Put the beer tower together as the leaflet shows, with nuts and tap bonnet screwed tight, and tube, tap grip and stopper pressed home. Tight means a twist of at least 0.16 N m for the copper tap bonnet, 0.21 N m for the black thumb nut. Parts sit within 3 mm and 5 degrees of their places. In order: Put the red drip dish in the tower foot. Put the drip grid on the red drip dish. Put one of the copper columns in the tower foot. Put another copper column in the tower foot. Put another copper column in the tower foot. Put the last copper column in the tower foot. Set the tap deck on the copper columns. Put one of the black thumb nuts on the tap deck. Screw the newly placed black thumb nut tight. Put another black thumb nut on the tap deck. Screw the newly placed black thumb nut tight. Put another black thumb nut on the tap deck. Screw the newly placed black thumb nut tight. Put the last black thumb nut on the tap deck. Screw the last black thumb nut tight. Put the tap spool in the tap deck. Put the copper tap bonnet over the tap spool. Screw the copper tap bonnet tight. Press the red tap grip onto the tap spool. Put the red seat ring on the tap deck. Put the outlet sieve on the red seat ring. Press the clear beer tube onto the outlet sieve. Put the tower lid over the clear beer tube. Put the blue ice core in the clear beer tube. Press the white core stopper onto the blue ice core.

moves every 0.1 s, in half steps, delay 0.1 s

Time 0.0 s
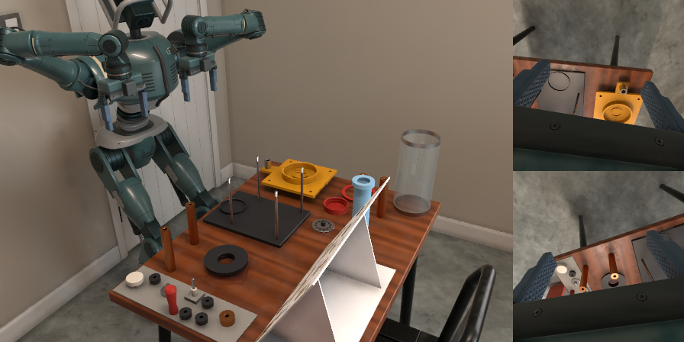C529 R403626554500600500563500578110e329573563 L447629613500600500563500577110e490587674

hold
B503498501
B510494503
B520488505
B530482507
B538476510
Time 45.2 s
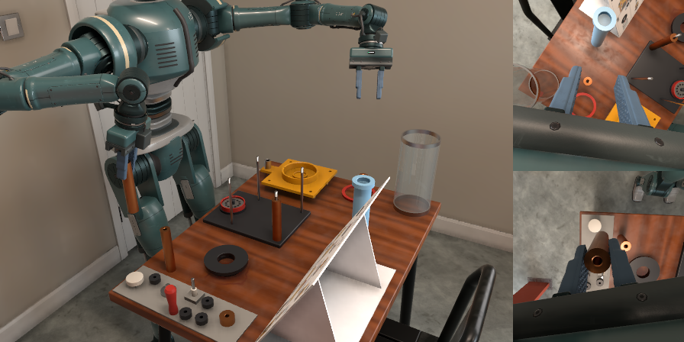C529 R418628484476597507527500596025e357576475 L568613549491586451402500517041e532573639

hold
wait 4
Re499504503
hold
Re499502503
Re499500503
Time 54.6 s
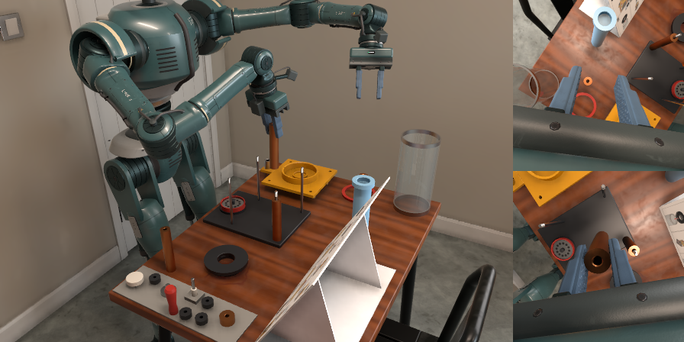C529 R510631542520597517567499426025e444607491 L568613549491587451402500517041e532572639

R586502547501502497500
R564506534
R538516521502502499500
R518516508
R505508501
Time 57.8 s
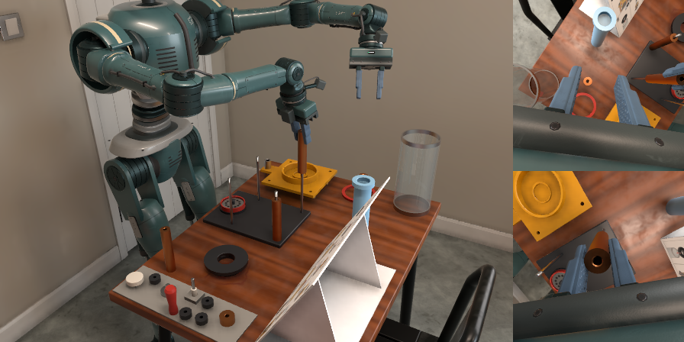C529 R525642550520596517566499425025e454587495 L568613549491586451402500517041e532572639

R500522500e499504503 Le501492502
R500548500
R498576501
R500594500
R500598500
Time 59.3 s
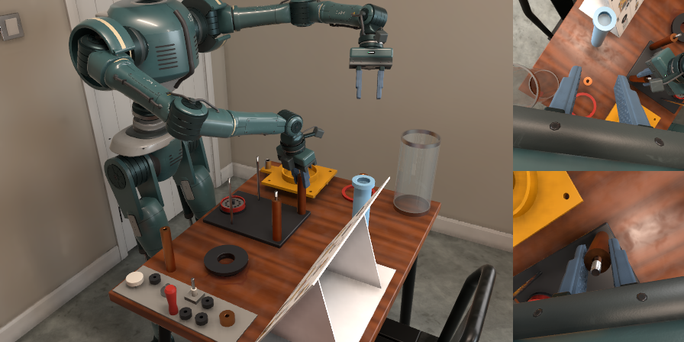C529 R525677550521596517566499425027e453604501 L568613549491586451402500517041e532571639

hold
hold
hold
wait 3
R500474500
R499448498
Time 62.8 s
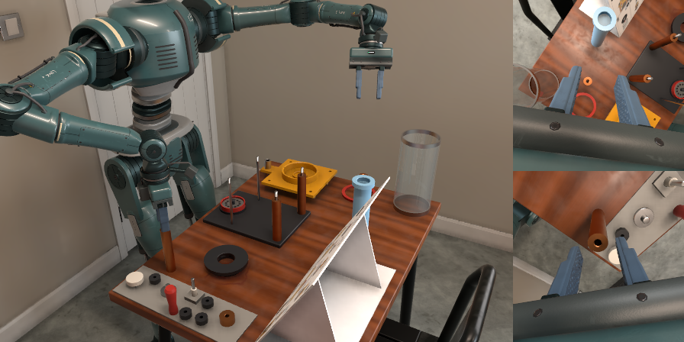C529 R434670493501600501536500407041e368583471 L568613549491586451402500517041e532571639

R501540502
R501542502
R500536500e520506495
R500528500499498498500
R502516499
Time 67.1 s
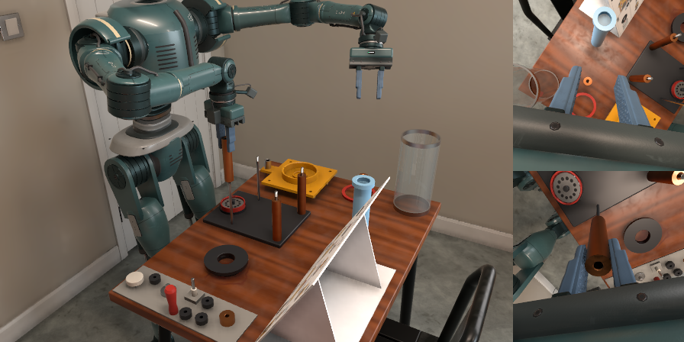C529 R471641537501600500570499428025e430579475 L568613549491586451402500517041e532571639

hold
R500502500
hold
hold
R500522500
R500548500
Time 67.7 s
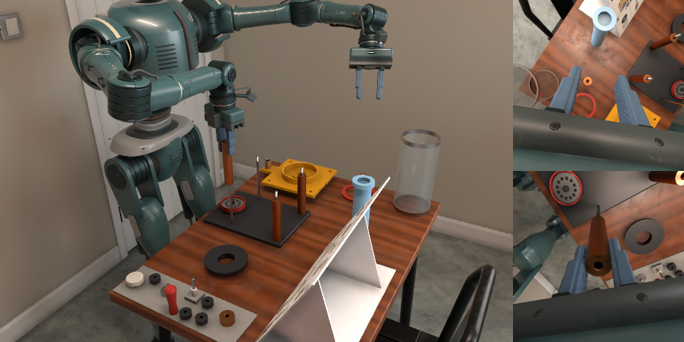C529 R471644537501600500569499428025e430581475 L568612549491586451402500517041e532571639

R500576500
R500590500
R500598500
R500596500
R500580500
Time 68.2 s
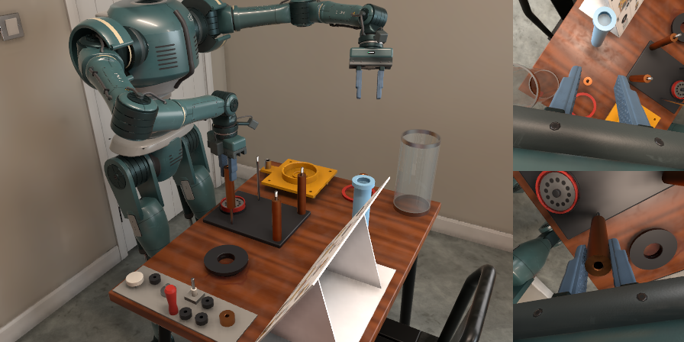C529 R472665537501600500570500428025e430591477 L568613549491587451402500517041e532571639

R500560500e503526510
R500538500
R500524500
R500510500
hold
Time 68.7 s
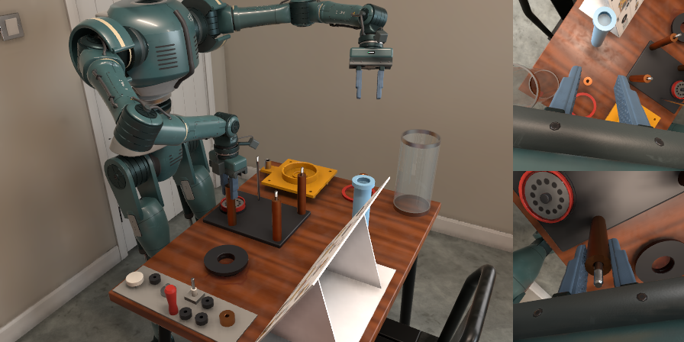C529 R472677537501600500569500428025e431599479 L568612549491586451402500517041e532571639

hold
R500500500500500500516
hold
hold
hold
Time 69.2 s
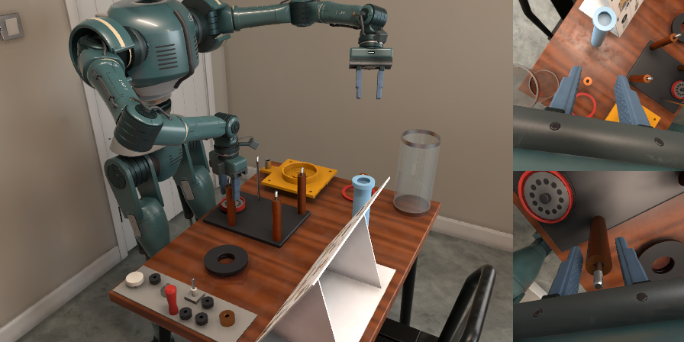C529 R472678537501600500569500428041e431599479 L568613549491586451402500517041e532571639

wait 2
R498476501 L500524500502498499500
R499452498 L500552500504492500500
R494430485500506500500 L504580502509482499500
R485428467500512500500 L505598504511474498500
R472456437500520500500 L504610502515468498500
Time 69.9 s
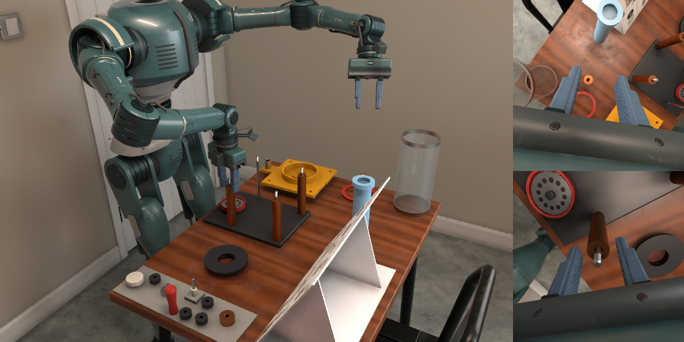C529 R471667535501600500568499426041e427592475 L569625549496589454400500509041e532575639

R460492410501528502503 L502618503517466501500
R457522396501532502500e402486468 L502620503517464501500
R464540396500532500500 L503618505517464501500
R477558402500532500500 L503606505515468502500
R487570408500532500500 L503590505513474502500
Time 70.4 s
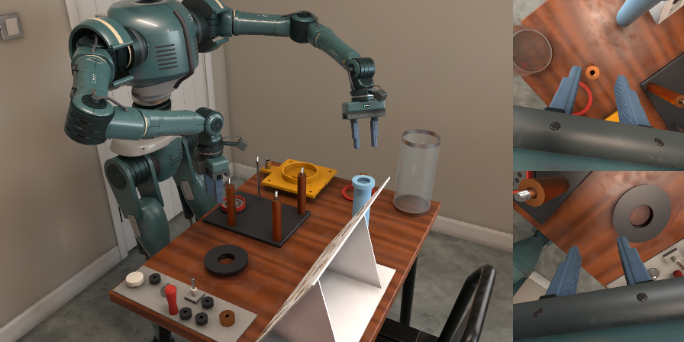C529 R463667514501600501549500413044e408589468 L569653550506594467402500480041e532583633

R491570419498530501500 L501568502510482501500
R495560433498524501500 L501546502505488501500
R496544451500518500500 L501522502
R498528466499512498500
R500514484499506498500
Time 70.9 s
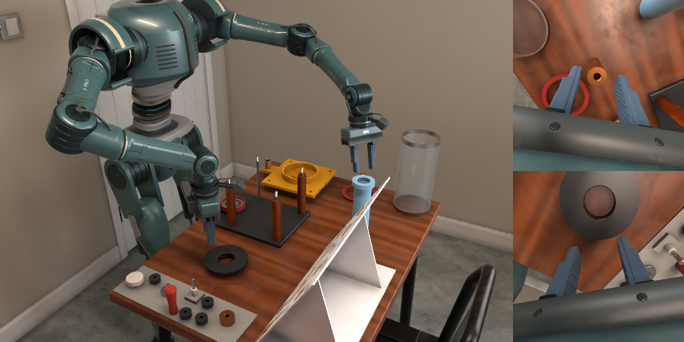C529 R461684494501600501525501403044e399594468 L569669551509596475406500465041e530590626

hold
hold
hold
hold
L500516500
L501532497500498500500
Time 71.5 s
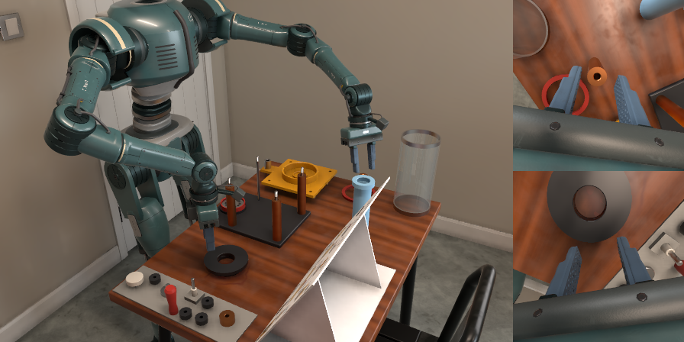C529 R461685493501600500524500403044e399594468 L569669551509596475406500466041e530590626

L499542498
L499542498
L500538500
L500530500
L500518500
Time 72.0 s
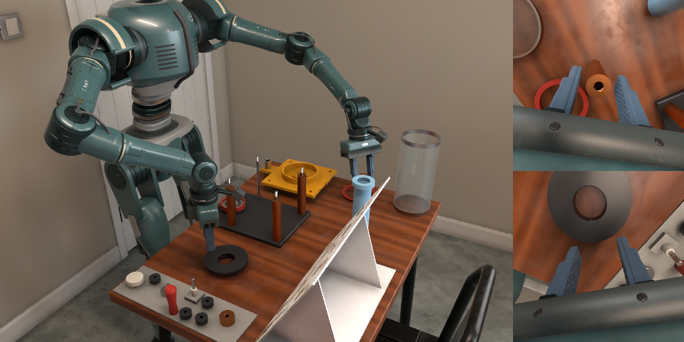C529 R461685493501600500524500403044e399594468 L569679550509596475406500465041e528596623

hold
hold
L500500500502500499472
hold
hold
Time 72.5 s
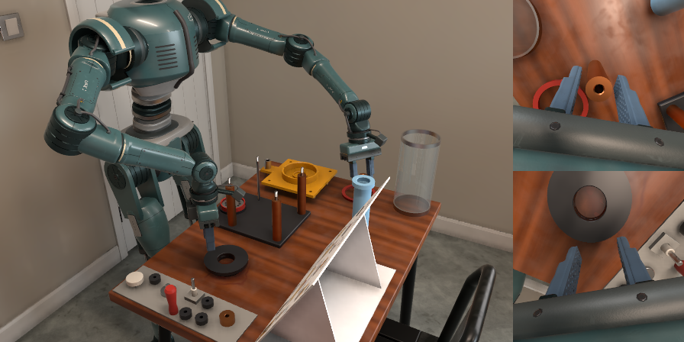C529 R461685493501600500524500403044e399594468 L569681550510596475406500465031e527597622

hold
hold
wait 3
L494478501e510478508
L481456504499502503500
L452444510498516501500
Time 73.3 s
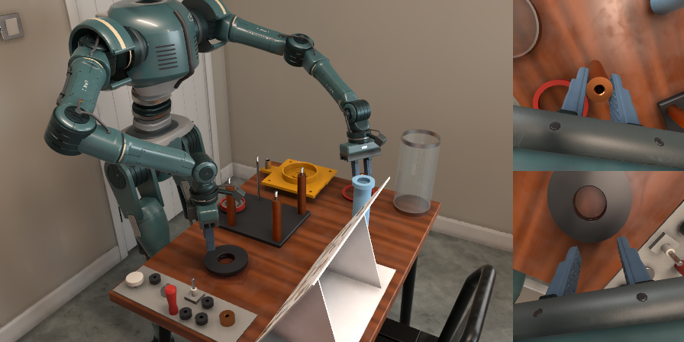C529 R461685493501600501524500403044e399594468 L569678550510596475406500465025e529593624

L420446518500530500500
L403446521500538500500
L394444521501544502500
L392444522501548502500
L392442522501548502500
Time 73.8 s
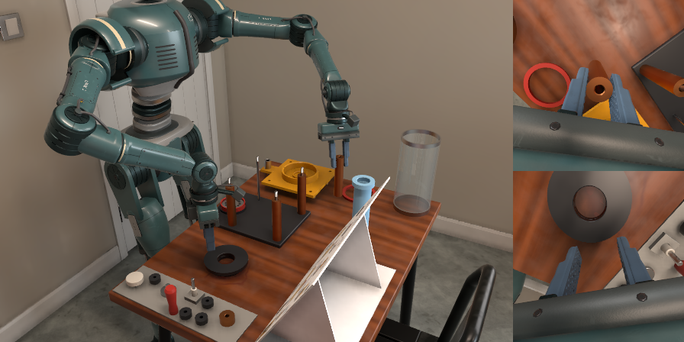C529 R461685493501600501524500403044e399594468 L546664555502596474400500495025e532582640

L393440524500548500500e502462534
L390440523500548500500e497460527
L393440524501546502500
L395440523501546502500
L393440524501548502500
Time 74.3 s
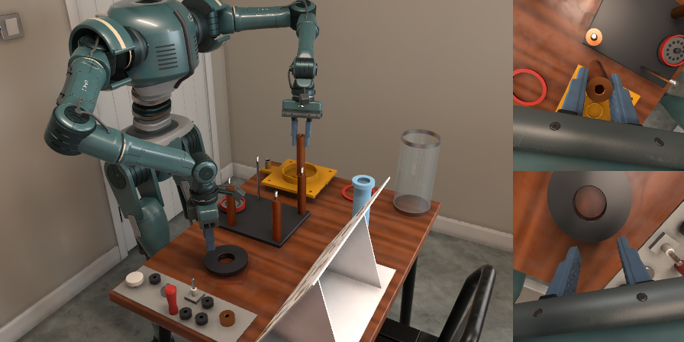C529 R461685493501600501524500403044e399594468 L518648562491597476407500536025e532573647

L393440524501548502500
L406446521500536500500
L420454518498524501500
L444478512e499482494
L466498506501504502500
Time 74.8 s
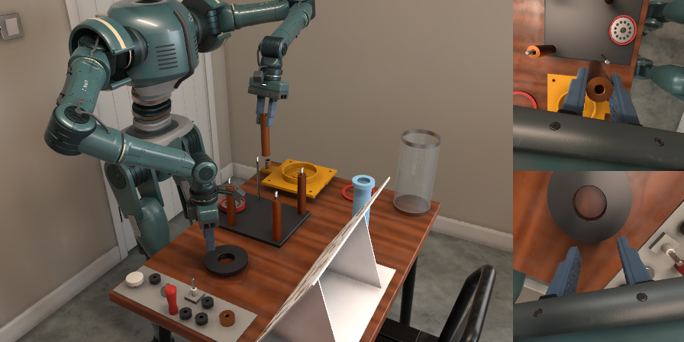C529 R461685493501600501524500403044e399594468 L494635568484596479423501563025e531567647

L485504502
hold
hold
L502504499
L501510497
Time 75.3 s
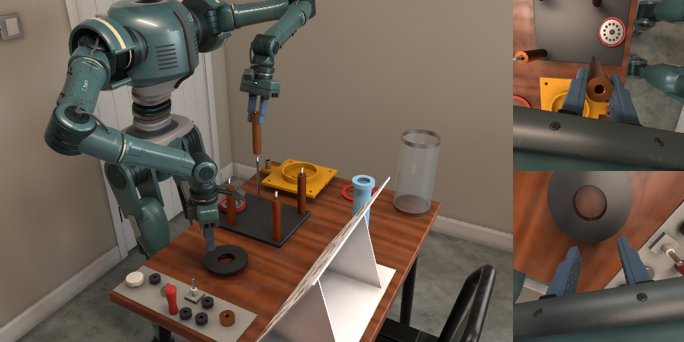C529 R461685493501600500524500403044e399594468 L491636568483597480423500564025e532567646

L499512498
L500514500499500498500
L500516500
L500518500
L500518500
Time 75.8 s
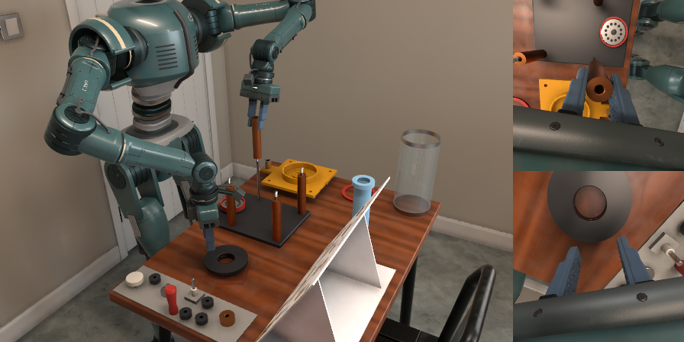C529 R461685493501600500524500403044e399594468 L491639568484597480423501564025e532569645

L500516500
L500510500
hold
hold
hold
L500522500
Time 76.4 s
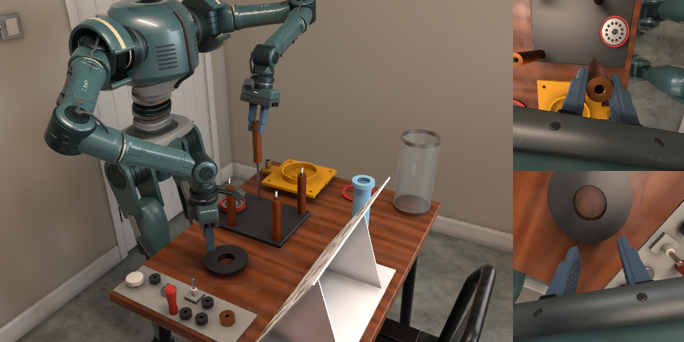C529 R461685493501600500524500403044e399594468 L491642568484597480423501564025e532571645

L500548500
L500576500
L500590500
L500598500e499550482
L501596502e497548483
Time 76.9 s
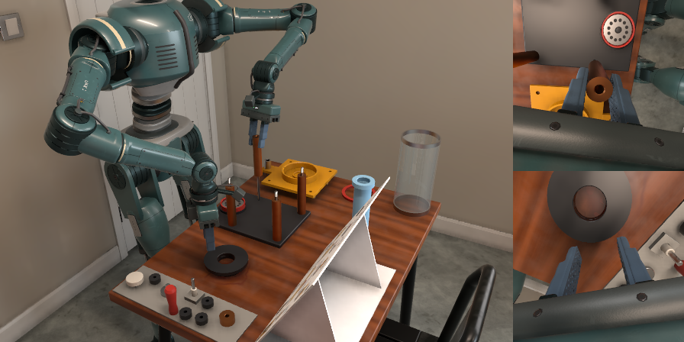C529 R461685493501600500524500403044e399594468 L491657568484596479423501564025e532579643

L501578502e495540484
L500560500
L500540500
L500524500
L500510500
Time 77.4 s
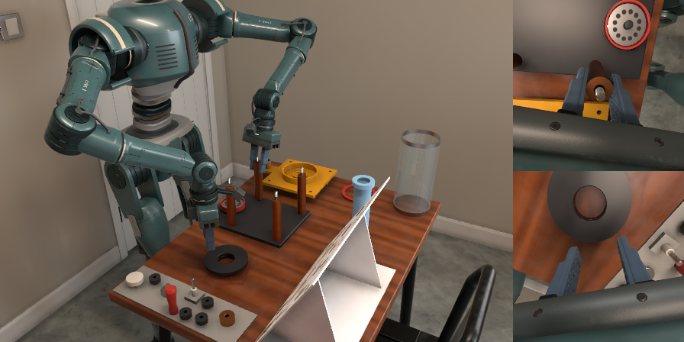C529 R461685493501600500524500403044e399594468 L491677568484596479423500564025e531590639

L500502500
hold
hold
L500500500500500500516
hold
hold
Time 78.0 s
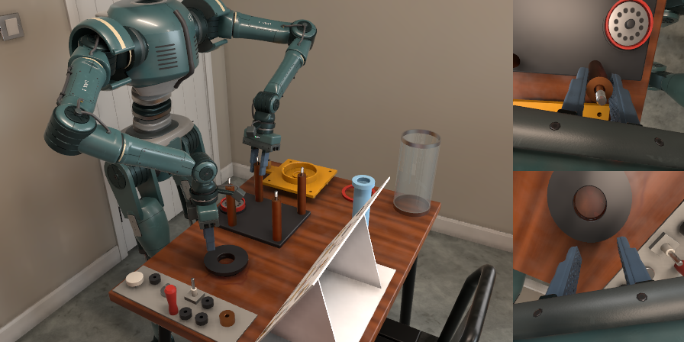C529 R461685493501600500524500403044e399594468 L491677568484596479423501564033e531590639

hold
hold
hold
L500474500
L504450502
L521442516503492498500
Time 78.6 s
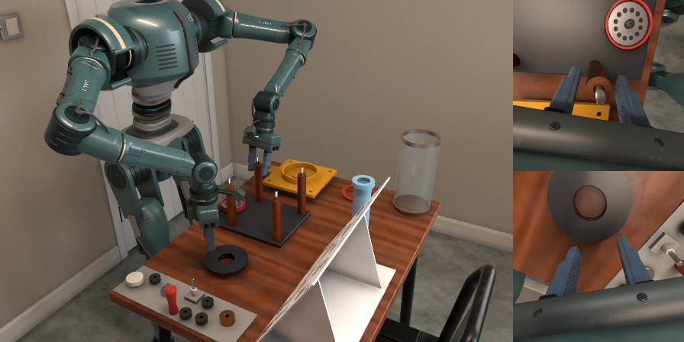C529 R461685493501600501524500403044e399594468 L491674568484596479423501564041e531587640

L540458532507484496500
L566500549512472493500
L584542564515464491500e496500549
L593560570518460491500e495506543
L593556575519460493534
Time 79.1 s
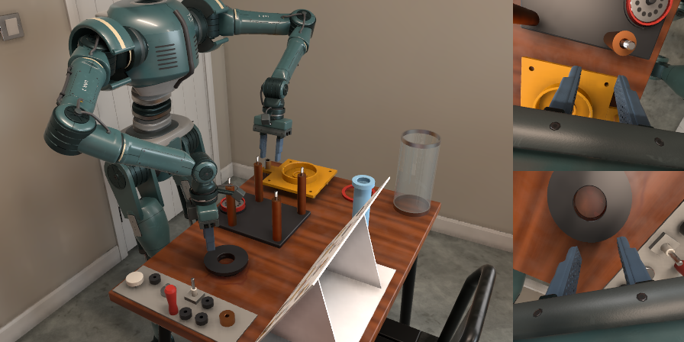C529 R461685493501600500524500403044e399594468 L506673579493599486411500545041e531584652

L586546570519462493500
L577540563518466494500
L556534543511478496500
L534530526506488499500
L513518511502494499500
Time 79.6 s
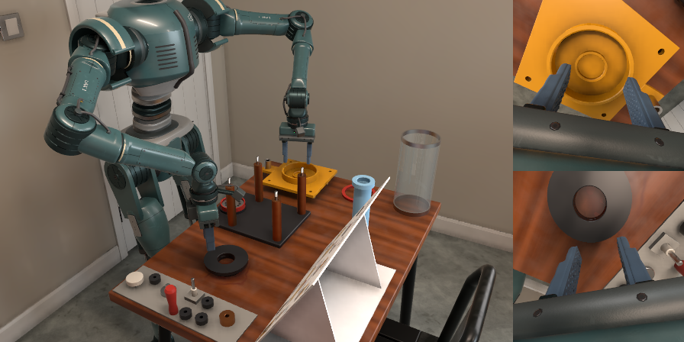C529 R461685493501600500524500403044e399594468 L525684594499600498402500519074e530587658

hold
L500500500
hold
L500502500
L500520500502500499500
L500540500
